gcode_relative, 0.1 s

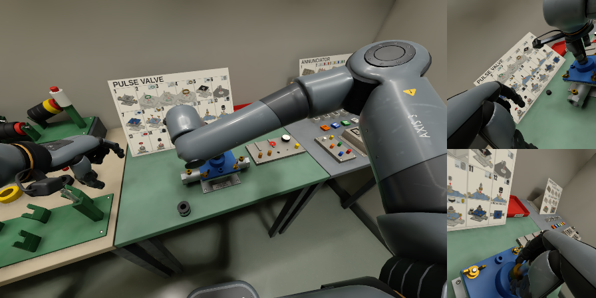R 517 -38 133, 5 -1 -100, 63 -77 4, 26, tips 17 26 123, 25 69 125, 6 69 125, -14 43 56. L 418 242 219, 19 -5 -98, -95 24 -20, 46, tips 17 -4 124, 27 -89 125, 6 -44 75, -13 -40 66. Base. Head -8 45. Camera 131 -11 535, 70 -10 -71, -14 -99 0

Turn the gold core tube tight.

T1 G91 G1 X-0.1 Y-0.4 Z-0.2 A-0.2 B0.1 C6.7 S28.7
T1 M100 (thumb) 0.2 -1.7 0.3
T1 M100 (index) 0.1 1.1 0.0
T1 M100 (middle) 0.0 2.0 0.3
T2 G91 G1 X0.0 Y0.0 Z0.0 A0.0 B0.0 C0.0 S46.3
